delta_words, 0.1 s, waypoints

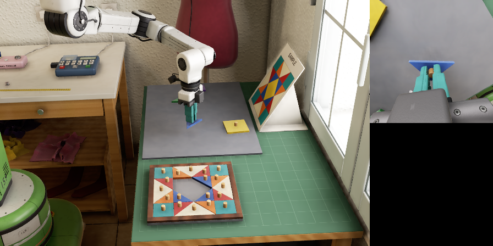R 0 842 1466, 0 100 0, -52 0 -85, 10. Base. Camera 1652, -1 51 86, 100 3 0

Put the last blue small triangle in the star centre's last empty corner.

R left 10 near 60 tipaway 0 close 10 B500500500
